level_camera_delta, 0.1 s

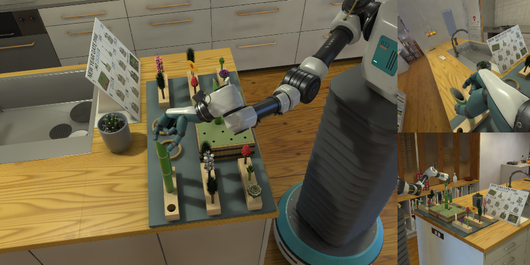R -146 770 672, -53 65 -55, -73 0 69, 28, tips 15 17 124, 15 76 125, 6 44 74, -10 41 66, -21 39 59. Base. Camera 1054, -4 74 67, 100 6 0

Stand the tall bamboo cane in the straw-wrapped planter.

R496513496499500500499t500500500m500500499r500500500l501500500 B500500500
